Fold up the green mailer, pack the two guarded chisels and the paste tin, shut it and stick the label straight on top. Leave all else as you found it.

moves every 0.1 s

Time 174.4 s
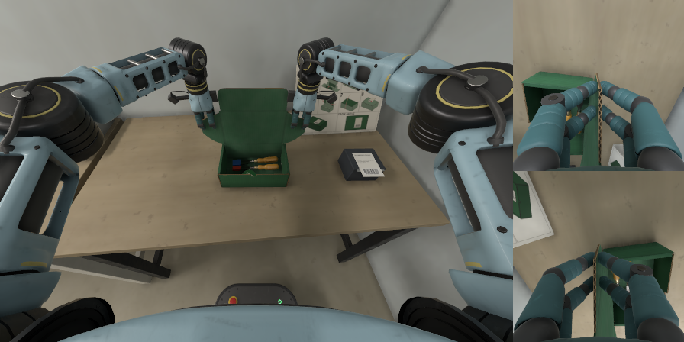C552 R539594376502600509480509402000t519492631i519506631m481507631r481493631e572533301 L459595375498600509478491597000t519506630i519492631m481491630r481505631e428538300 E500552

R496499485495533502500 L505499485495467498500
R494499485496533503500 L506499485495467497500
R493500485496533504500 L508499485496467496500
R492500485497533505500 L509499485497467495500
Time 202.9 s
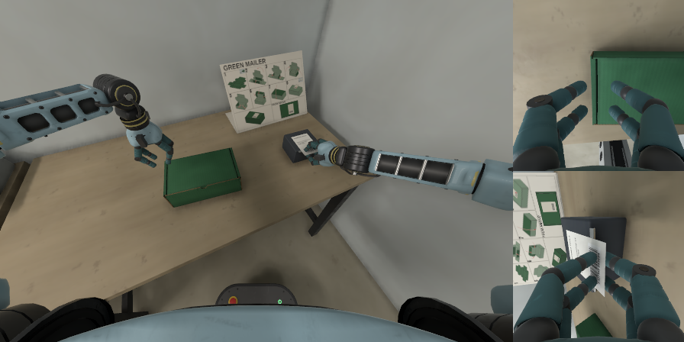C552 R557621369472561574522579443001t519491631i519508631m481509631r481491631e617554276 L423604344501600498596500529029t519523631i519478631m481477631r481522631e390540276 E500552

Rt500508497i500492496m500492496r500511495
Ri500493497m500493497
hold
hold
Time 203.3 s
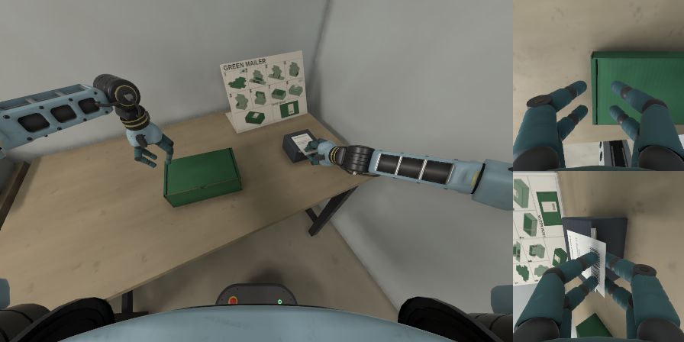C552 R557621370472561574522579443000t519492631i519507630m481508630r481492631e617554276 L423604344501600498596500529029t519523631i519478631m481477631r481522631e390540276 E500552

R500493499t500506498
R500485499
R500478499
R500471498
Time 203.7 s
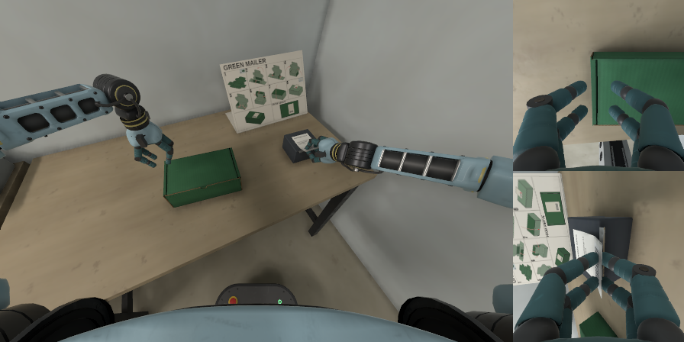C552 R557616369472561574522579443000t519494630i519507630m481507630r481494630e618552275 L423604344501600498596500529029t519523631i519478631m481477631r481522631e390540276 E500552

R499457497
R494443497498500499500
R477439494493500498500
R457443490488500496500
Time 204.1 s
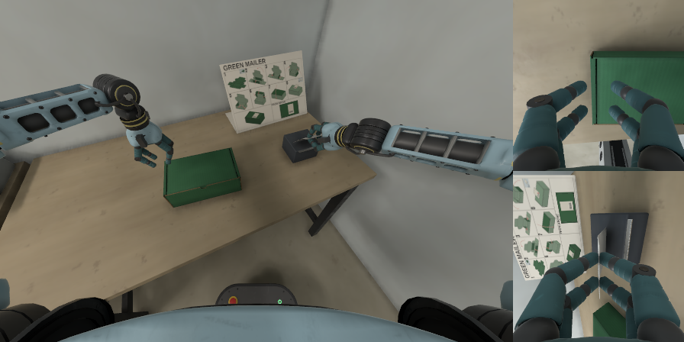C552 R553600369473564572522577440000t519494630i519507630m481507630r481494630e618545274 L423604344501600498596500529029t519523631i519478631m481477631r481522631e390540276 E500552

R437454484484501494500e465462534
R424464480482501493500e452462542
R419476478485501494500e444467543
R419484477489501496500e442475539
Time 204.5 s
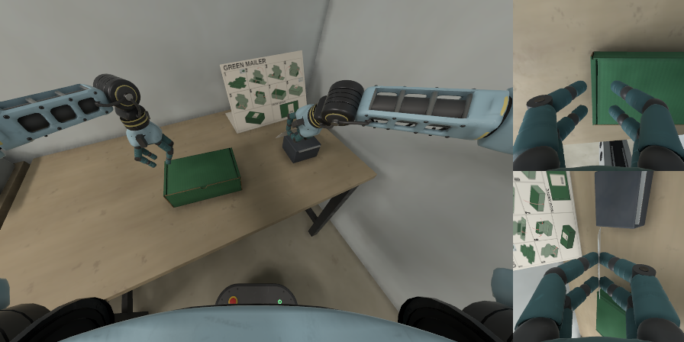C552 R530589363478578559526563427000t519494630i519507630m481507630r481494630e606533285 L423604344501600498596500529029t519523631i519478631m481477631r481522631e390540276 E500552

R423492478495501498500e444483533
R426497478499501500500e446489528
R428501479503501501500
R429504480505501502500
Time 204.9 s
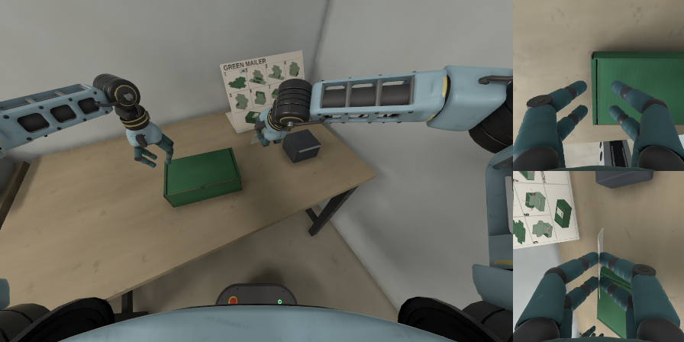C552 R506588356480579559526562426000t519494630i519507630m481507630r481494630e589528295 L423604344501600498596500529029t519523631i519478631m481477631r481522631e390540276 E500552

R429505480507501503500
R429505480507501503500
R429505480507501503500e438503511
R431505480507501503500
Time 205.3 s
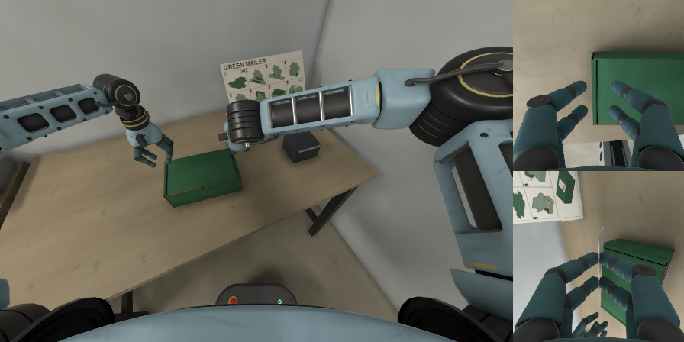C552 R483590351480574564523568430000t519494630i519507630m481507630r481494630e570529300 L423604344501600498596500529029t519523631i519478631m481477631r481522631e390540276 E500552

R435506481506501503500
R441507482505501503500
R449508483
R458509486
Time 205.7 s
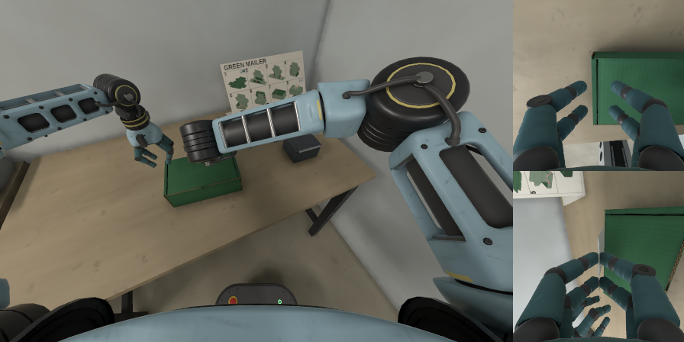C552 R465592345479570568521571433000t519494630i519507630m481507630r481494630e551532301 L424604344501600498596500529029t519523631i519478631m481477631r481522631e391540276 E500552

R472507490
hold
R496501497501500500500
hold
